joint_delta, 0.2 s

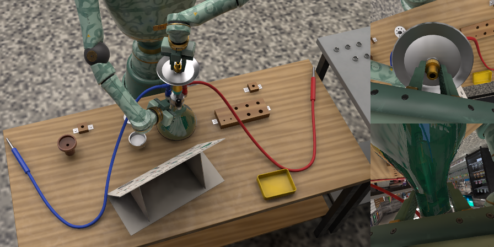R joints 43 10 -61 39 141 -95 93, 389 -7 141, -42 81 -41, -89 -46 1, 57. L joints 105 9 -108 99 125 -87 82, 391 -9 380, 0 0 -100, 50 87 0, 27. Torso joints 450. Base. Camera 1442 -379 1719, -51 20 -84, 32 95 3

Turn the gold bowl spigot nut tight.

R499501500503500501500494 L462506542497490440261494 B500500500
